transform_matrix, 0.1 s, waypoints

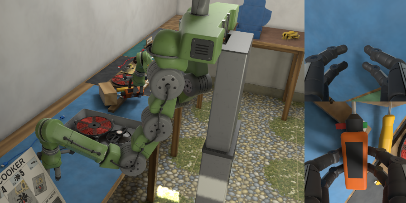R 447 -472 59, 29 -24 -93, 57 -74 37, 35, tips 18 -25 145, 18 26 146, -18 27 146, -18 -24 145. L 475 308 46, 20 -21 -96, -61 74 -29, 30, tips 19 23 147, 18 -23 147, -18 -23 146, -18 23 147. Base. Camera -193 1188 925, 27 -85 -46, -94 -33 6
right matrix: 0.770 0.570 0.286 0.447 0.633 -0.735 -0.241 -0.472 0.073 0.366 -0.928 0.059; gripper: 0.035; thumb: 0.018 -0.025 0.145; index: 0.018 0.026 0.146; middle: -0.018 0.027 0.146; ring: -0.018 -0.024 0.145
left matrix: -0.766 -0.611 0.201 0.475 -0.643 0.738 -0.207 0.308 -0.022 -0.287 -0.958 0.046; gripper: 0.030; thumb: 0.019 0.023 0.147; index: 0.018 -0.023 0.147; middle: -0.018 -0.023 0.146; ring: -0.018 0.023 0.147
base: 0.000 0.000 0.000

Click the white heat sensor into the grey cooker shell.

right matrix: 0.772 0.568 0.287 0.449 0.635 -0.713 -0.299 -0.469 0.035 0.412 -0.910 0.068; gripper: 0.020; thumb: 0.018 0.015 0.123; index: 0.018 -0.028 0.108; middle: -0.018 -0.028 0.108; ring: -0.018 0.027 0.111
left matrix: -0.766 -0.611 0.201 0.475 -0.643 0.737 -0.208 0.308 -0.021 -0.288 -0.957 0.046; index: 0.018 -0.022 0.146; middle: -0.018 -0.022 0.146; ring: -0.018 0.022 0.147
base: 0.000 0.000 -0.001
